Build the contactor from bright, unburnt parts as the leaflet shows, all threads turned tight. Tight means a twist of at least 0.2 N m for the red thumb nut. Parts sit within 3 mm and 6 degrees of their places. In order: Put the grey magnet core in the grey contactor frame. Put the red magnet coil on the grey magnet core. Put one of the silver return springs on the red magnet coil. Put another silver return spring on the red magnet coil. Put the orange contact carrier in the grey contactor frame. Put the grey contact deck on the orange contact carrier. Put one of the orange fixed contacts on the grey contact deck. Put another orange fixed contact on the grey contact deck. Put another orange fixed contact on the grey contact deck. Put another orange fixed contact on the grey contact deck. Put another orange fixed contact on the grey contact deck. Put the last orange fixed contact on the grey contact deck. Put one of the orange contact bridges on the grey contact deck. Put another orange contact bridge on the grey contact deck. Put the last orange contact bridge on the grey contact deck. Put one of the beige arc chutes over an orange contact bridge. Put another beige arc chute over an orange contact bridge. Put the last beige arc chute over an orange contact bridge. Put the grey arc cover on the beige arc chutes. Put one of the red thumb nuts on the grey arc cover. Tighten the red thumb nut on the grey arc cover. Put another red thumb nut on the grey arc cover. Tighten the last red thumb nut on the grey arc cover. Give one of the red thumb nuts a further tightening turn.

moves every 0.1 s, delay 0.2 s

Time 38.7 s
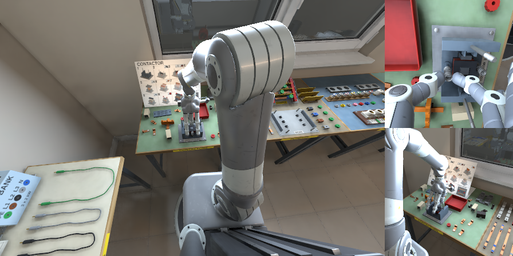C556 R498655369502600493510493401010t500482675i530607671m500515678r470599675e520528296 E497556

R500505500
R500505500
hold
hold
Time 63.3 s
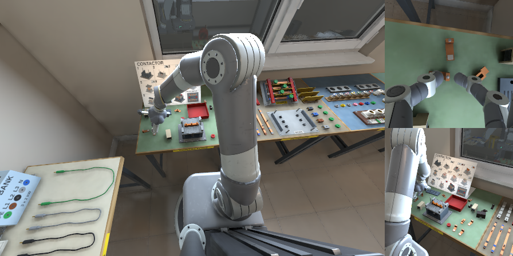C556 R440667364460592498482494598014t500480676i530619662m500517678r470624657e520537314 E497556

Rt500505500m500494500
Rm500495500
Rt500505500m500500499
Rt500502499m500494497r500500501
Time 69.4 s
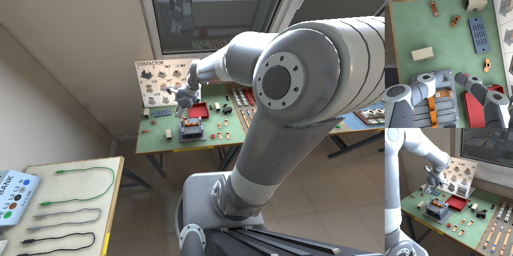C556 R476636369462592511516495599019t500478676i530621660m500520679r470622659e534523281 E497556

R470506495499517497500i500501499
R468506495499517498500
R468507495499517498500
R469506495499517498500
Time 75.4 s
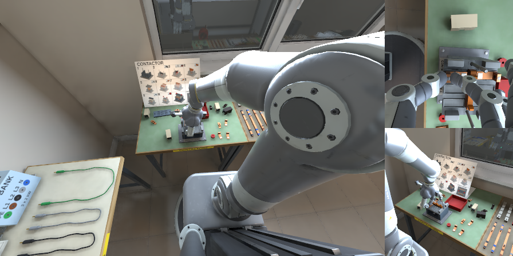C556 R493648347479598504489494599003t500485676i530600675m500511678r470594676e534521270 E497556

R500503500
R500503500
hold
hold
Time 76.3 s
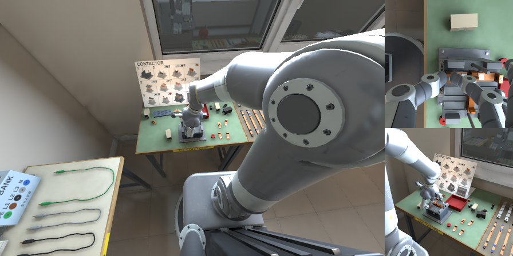C556 R493649347478598504490494599004t500485676i530600675m500512678r470594676e534521271 E497556

R500490500t500496499m500503499
R502481501t500496499m500504499
R510473501500501499500t500497500i500508495m500505500r500510495
R520470503500501497500t500497500i500514491m500505500r500516492
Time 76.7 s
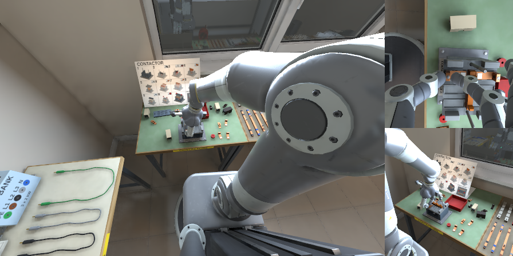C556 R494645347478598504490494599010t500481675i530600675m500515678r470594676e535521267 E497556

R533478505500502497500t500497500i500519487m500504500r500522488
R544492507500503496500i500515489r500516490
R548502508500503496500i500512491r500514490
R548507507500503495500i500507494r500509493
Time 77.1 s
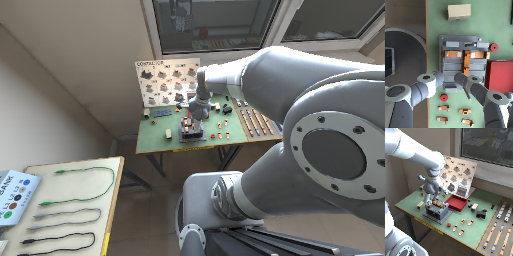C556 R507636349483598505492493599018t500478675i530617663m500520678r470615665e536521260 E497556

R549510507500504495500
R548510508500504495500i500502498r500503497
R548510508500503495500
R548511507500503495500t500500501
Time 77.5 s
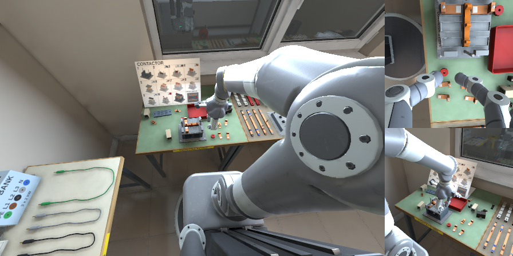C556 R529639353489599506497494600019t500478675i530624658m500520678r470624658e537521263 E497556

R546515507500503495500
R543521507500503495500
R534529505500503495500
R524534503500502496500
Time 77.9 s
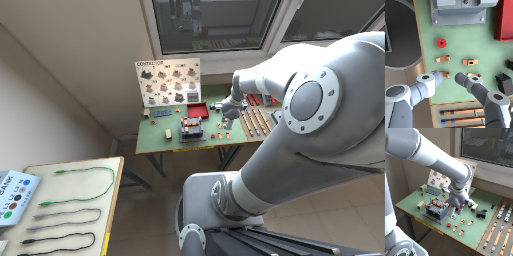C556 R550646356496600506501494600020t500477676i530624657m500520678r470625657e539521271 E497556

R512530502500501497500
R504523501
R500512500501500499500
hold
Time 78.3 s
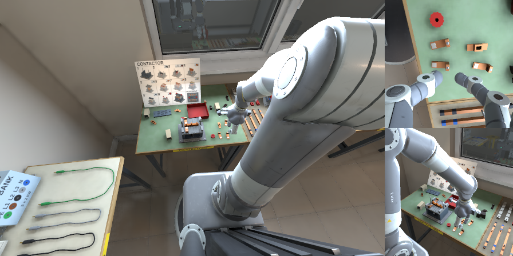C556 R557659356499600505503495600020t500477676i530624657m500520678r470625657e541523282 E497556

hold
hold
R500505500
R500510500
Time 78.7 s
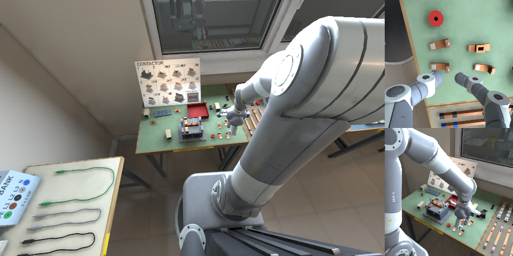C556 R557660356500600506503494600020t500477676i530624657m500520678r470625657e541523282 E497556

R501514500
R501516500t500505500m500496500
R500514500t500506500m500495500
R500511501
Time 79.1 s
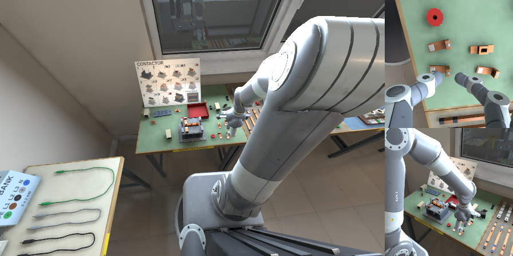C556 R557666356500600506503494600018t500478676i530624657m500520678r470625657e541524287 E497556

R500506500t500506500m500495500
Rt500506500m500495500
R500501500t500506500m500495500
Rt500501499m500499499
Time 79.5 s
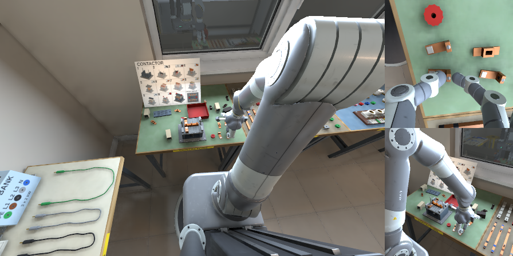C556 R557668357500600506503494600006t500485676i530624657m500514678r470625657e542525290 E497556

Rt500504498i500498502m500493497r500497502
Rt500507496i500493506m500488494r500493506
Rt500509496m500485494r500493506
Ri500492506r500492506e494500500
Ri500492506r500492506
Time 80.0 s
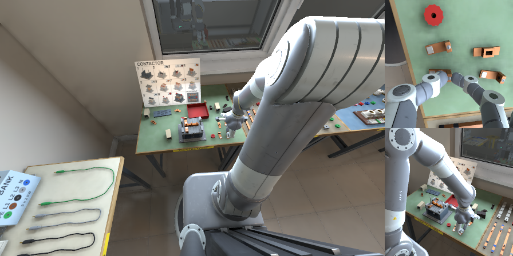C556 R557669357500600506503494600003t500486676i530621660m500513678r470621660e542525290 E497556

Ri500492506r500492506e492500501
Ri500492505r500492505
Ri500492505r500492505e492500502
Ri500492505r500492505
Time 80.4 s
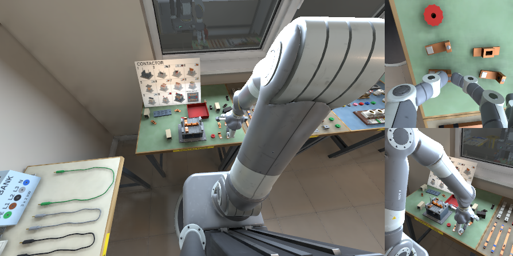C556 R557668357500600506503494600003t500486675i530611667m500512678r470611667e539525290 E497556

Ri500492505r500492505e492500501
Ri500492504r500492504
Re491500502
Rr500495502
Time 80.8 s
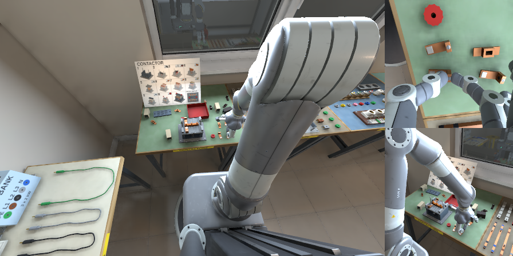C556 R557668357500600506503494600003t500486675i530602673m500512678r470602673e536525291 E497556

Ri500496501r500496502e491501502
Re489501502
Re489501502
Re490501502
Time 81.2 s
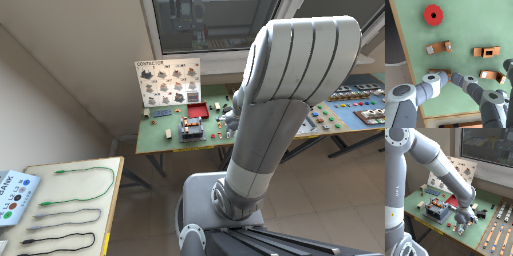C556 R557669357500600506503494600003t500486675i530595676m500512678r470595676e531526292 E497556

Re490502502
Re489502503
Re489502503
Re488502503
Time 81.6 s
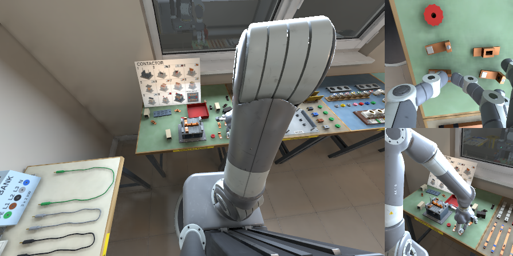C556 R557668357500600506503494600003t500486675i530594676m500512678r470594677e527526293 E497556

Re487503503
Re487503503
Re486503504
Re485504504
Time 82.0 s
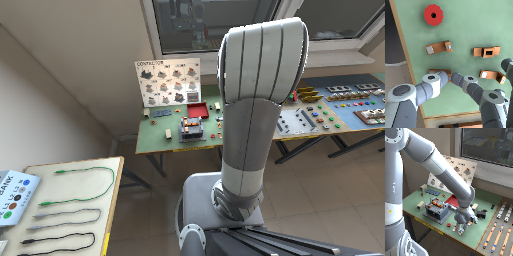C556 R557668357500600506503494600003t500486675i530594676m500512678r470594677e521528295 E497556

Re484505504
Re483505504
R500496500
R500489500
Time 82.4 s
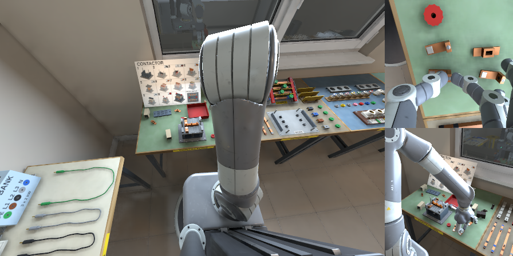C556 R557668357500600506503494600003t500486675i530594676m500512678r470594677e514530297 E497556

R499480500500508500500
R497471500500518500500
R494471499500524500500e496494474
R492476498500527500500
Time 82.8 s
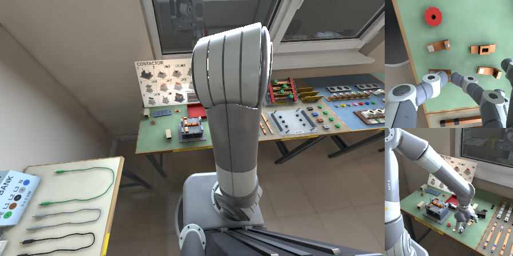C556 R556662357501600506512494599003t500486675i530594676m500512678r470594677e514527289 E497556

R491479499499529500500
R485478499499533500500
R479476497499540500500
R472478495499545500500
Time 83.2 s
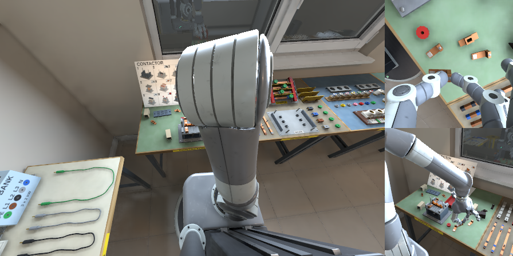C556 R553651356503600505553494585003t500486675i530594676m500512678r470594677e503529282 E497556

R467482496500546500500
R465487496500546500500
R465490495499546500500
R464492495499546501500
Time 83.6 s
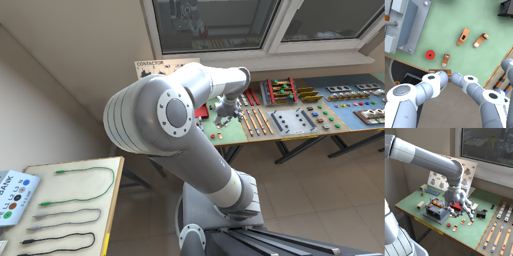C556 R540641354506600503595493532003t500486675i530594676m500512678r470594677e476544277 E497556

R464493496499546501500
R464494495499546501500
R464495495499547501500
R464496495499547501500
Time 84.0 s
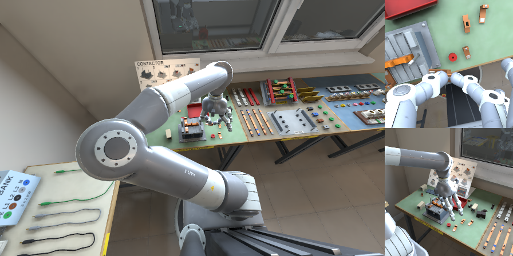C556 R524637352507600499592493462003t500486675i530594676m500512678r470594677e457564274 E497556

R465500495499546501500
R468509496499543501500e483536499
R474520496499539501500e486536501
R484526497499528501500
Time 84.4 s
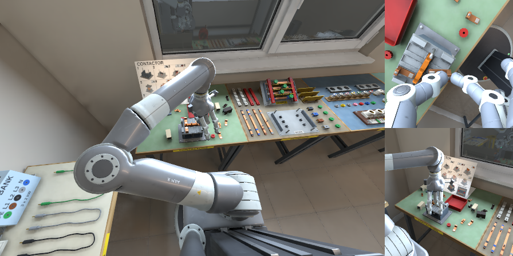C556 R507636350504600496545494411003t500486675i530594676m500512678r470594677e447582273 E497556

R494526499499513501500
R500519500499504501500
R502509500
hold
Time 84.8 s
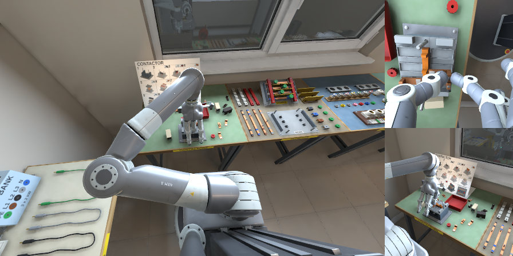C556 R501646349502600494512494401003t500486675i530594676m500512678r470594677e444595273 E497556

hold
hold
R500500499
R500501498500499500500
R500502498
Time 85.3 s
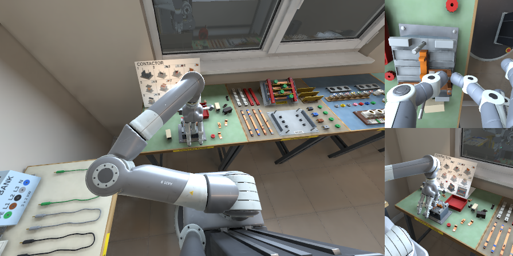C556 R501647349501600494512494401003t500486675i530594676m500512678r470594677e444595274 E497556

R500503499
R500503500
R500503500
hold
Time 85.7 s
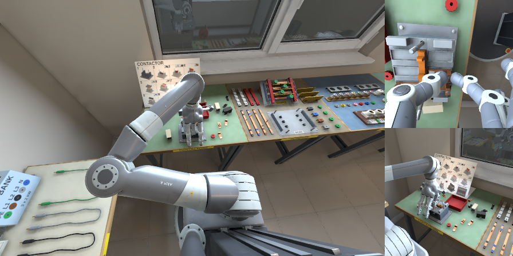C556 R501648348501600494513494401003t500486675i530594676m500512678r470594677e443596273 E497556

R500501500
hold
hold
R500500500t500506498m500489496
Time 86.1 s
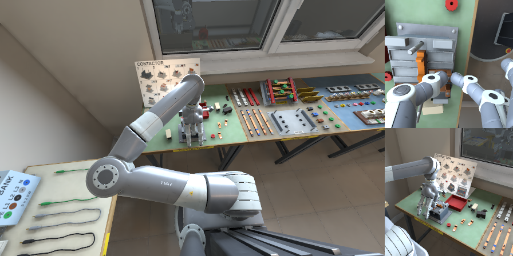C556 R501649348501600494513494401003t500486675i530594676m500513678r470594677e443596273 E497556

R500499500t500502499m500496498
Rt500499500m500501500
R501498500t500498500m500502500
R501489500t500497500m500503500
R501478501t500497500m500503500
R506466503500501500500t500496500i500509496r500509496
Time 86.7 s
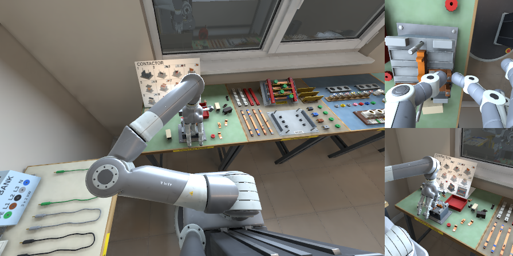C556 R501647348501600494513494401007t500484676i530594676m500515678r470594677e444594273 E497556

R514460508500503500500t500496500i500519490m500503500r500517491
R528468516500504500500t500495500i500518490m500504500r500521487
R539483523500505500500i500516490r500520486
R545498527500505500500i500513491r500514489
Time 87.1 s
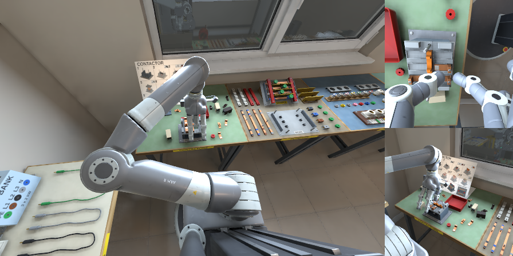C556 R508632352501600494509494401015t500480676i530609668m500518678r470609669e449582279 E497556

R547507527500505500500i500511492r500509493
R546511526500505500500i500507494r500505496
R546513526501505500500
R546513527501505500500i500502498
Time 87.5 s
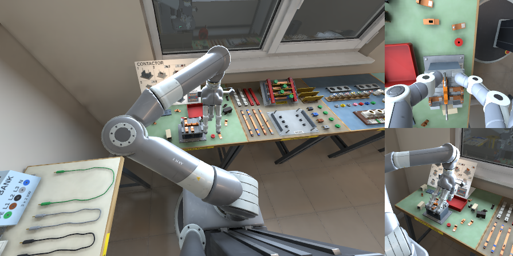C556 R528633363500600493501493400020t500477676i530623659m500520678r470624658e457578301 E497556

R546514527501505499500i500503497
R544520525501505499500
R540527523501505500500
R531536518501505500500i500504496
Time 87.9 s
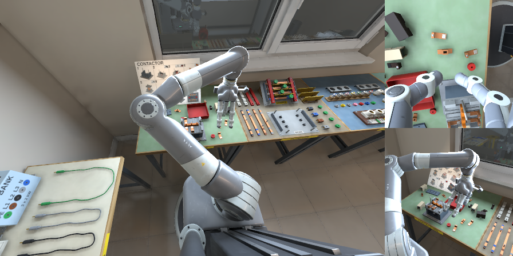C556 R548640375499600493494493400020t500477676i530622659m500521678r470625657e469581322 E497556

R522542512501505499500
R511538506
R504528502
R501515500
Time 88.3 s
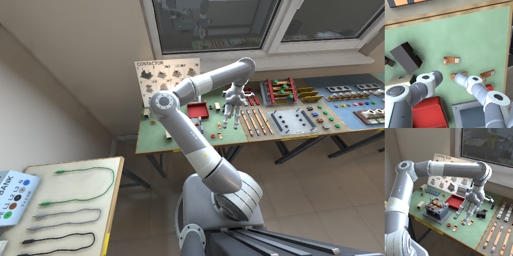C556 R558656381498600493487493401020t500477676i530622659m500521678r470624657e476592333 E497556

hold
hold
hold
R499505500
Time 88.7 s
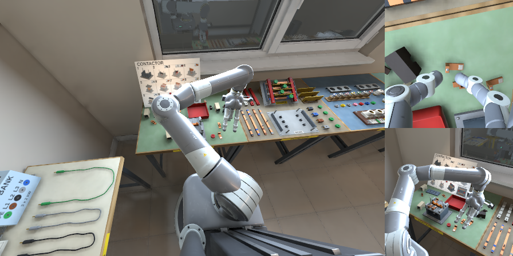C556 R558660381499600494487494401020t500477676i530622659m500521678r470624657e475595334 E497556

R499510499
R500514499
R500515500t500504500i500503498m500496500
R500514500t500505500m500495500e498515502
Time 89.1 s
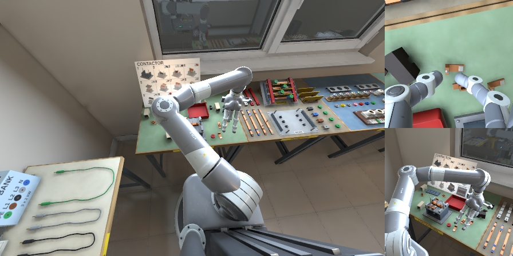C556 R558664381499600494487494401020t500477676i530622659m500521678r470624657e474598334 E497556

R499512500t500505500m500495500
R500507499t500505500m500495500
Rt500505500m500495500
R500500500t500505500m500495500
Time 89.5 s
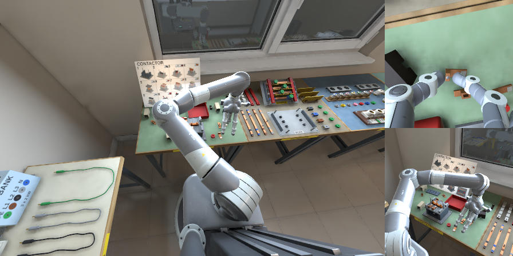C556 R558668381499600494487494401010t500482676i530624657m500515678r470624657e474603335 E497556

Rt500505500m500495500
Rt500502499i500499501m500496498
Rt500505497i500495505m500490495r500496503
R500499500t500508496i500493506m500485493r500493506
R500494500t500509496i500493506r500493506
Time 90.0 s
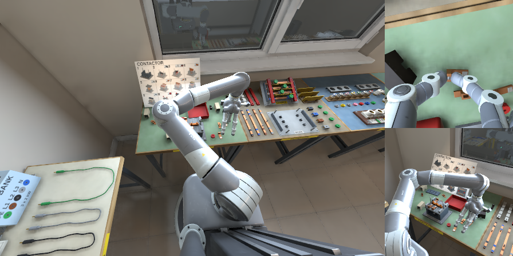C556 R558669381499600494487494401004t500485676i530624658m500513678r470624658e474603335 E497556

R499486500500499500500i500492506r500492506
R497477498500490500500i500492506m500486494r500492506
R493470495500478500500i500492506r500492506
R487467491500466500500i500492505r500492505
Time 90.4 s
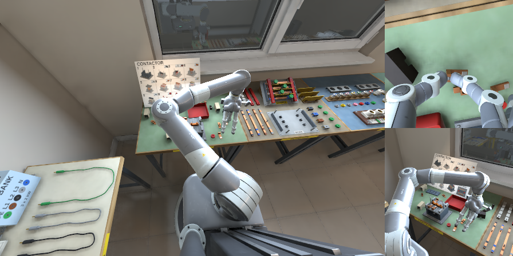C556 R557663380499600494494494400003t500486675i530614666m500512678r470614666e473597333 E497556

R482469487500458500500i500492505r500492505
R477472484500454500500
R474475483500454499500i500493504r500493504e489459455
R473478482499454499500e491462452
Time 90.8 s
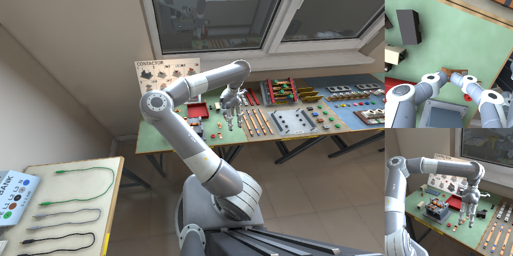C556 R550649375503600495553495415003t500486675i530605672m500512678r470605671e469576319 E497556

R472480481499454500500e497461450
R472481481499454500500i500497501r500496502
R472481481500453500500
R472480481500454500500i500498501
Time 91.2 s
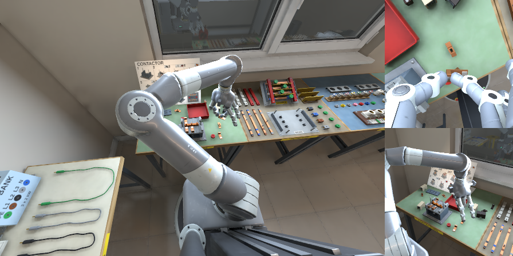C556 R537640367506600498595494471003t500486675i530600675m500512678r470600674e467559296 E497556

R472481481499454500500i500496501r500498501
R473482481499455500500
R473483481499456500500
R472487481499456500500
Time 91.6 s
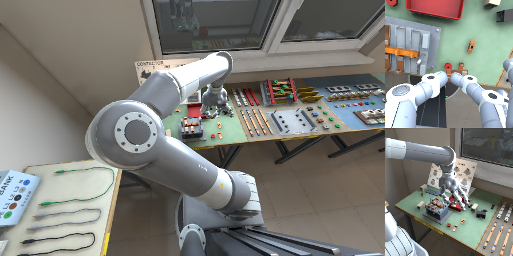C556 R525631359506600503591493541003t500486675i530595676m500512678r470597676e475544271 E497556

R471493481499456500500
R475507483499456500500
R480521486499455500500
R487531491499458501500e521489499
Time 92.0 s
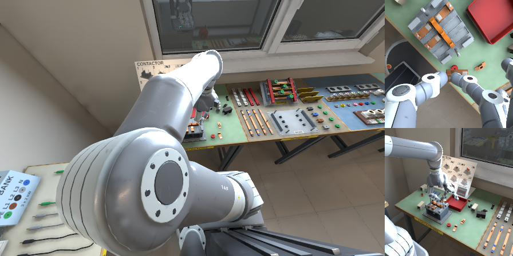C556 R512629351504600506543493590003t500486675i530594676m500512678r470597676e488535254 E497556

R494535496500464501500e505497510
R498532499500477500500e492503513
R500525500500491500500e485507511
R501514500e487507506
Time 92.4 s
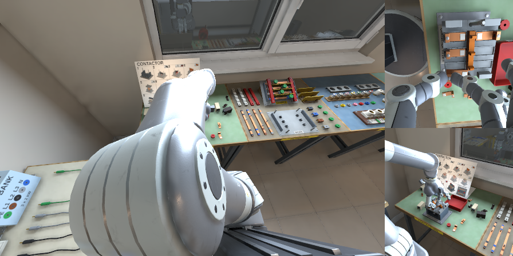C556 R508644348500600506491494599003t500486675i530594676m500512678r470597676e492533256 E497556

Re495503501
hold
hold
R500500500
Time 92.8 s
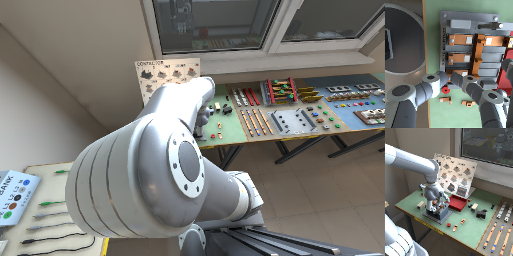C556 R509647348500600506490494599003t500486675i530594676m500512678r470597676e488534258 E497556

R501501501
R502501503500499501500
R501502503
R501503501
R500503499
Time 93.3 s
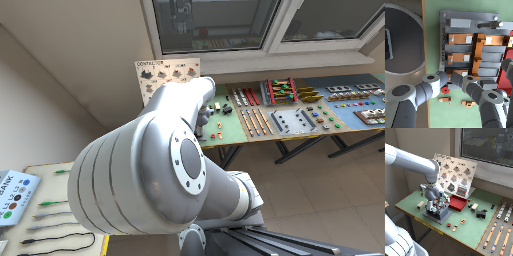C556 R509648349499600506489494599003t500486675i530594676m500512678r470597676e490534260 E497556

R500503499
hold
hold
Rt500508497m500488495
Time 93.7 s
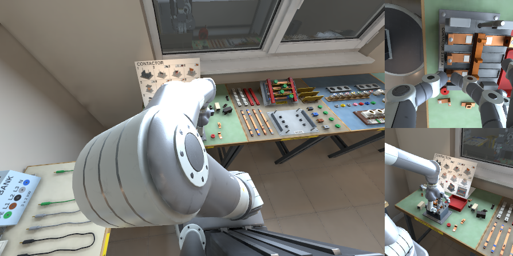C556 R509649349499600506489494599003t500486675i530594676m500512678r470597676e490534260 E497556

Rt500503499m500495498
R500499500t500499500m500501500
R500497500t500498500m500502500
R500489500t500497500m500503500
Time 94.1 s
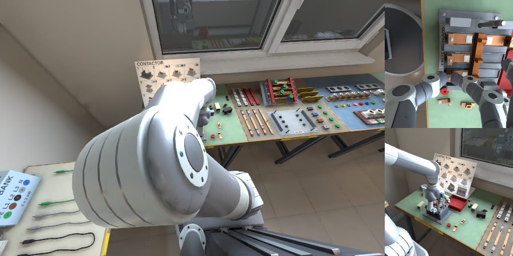C556 R509649349499600506489494599004t500485676i530594676m500513678r470597676e490534260 E497556

R502480501t500496500m500503500e497502491
R511472503500499500500i500506498m500503500r500505497e489507492
R521471505500497500500t500496500i500515492m500504500r500516491e486508500
R534489508500496500500t500496500i500517491m500504500r500520487e500499515
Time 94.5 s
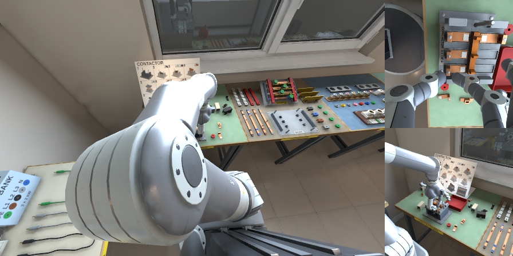C556 R511641350499600506488493599011t500481676i530596676m500516678r470598675e488535257 E497556

R543512510499495500500i500516490r500519487
R544524510499495500500i500514490m500502500
R541527509500496500500i500512491r500508493
R533525507501496499500i500509493r500505496e531488528
